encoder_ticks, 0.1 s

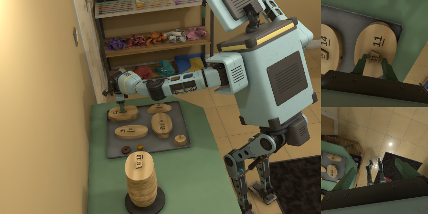R joints 140 19 -77 75 -73 115 -118, 514 -102 462, 0 0 -100, 0 -100 0, 110. L joints 95 53 -73 48 81 -81 52, 569 566 65, -1 0 -100, 86 -51 0, 42. Torso joints 408. Base. Camera -1004 1352 1395, 66 -44 -61, -60 -79 -8
3639,2263,1170,2896,1222,3352,705,110,3126,2656,1220,2595,2970,1122,2645,42,408,0,0,2048

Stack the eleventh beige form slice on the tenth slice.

3638,2263,1170,2896,1222,3352,705,110,3113,2649,1222,2584,2968,1139,2639,42,408,0,0,2048
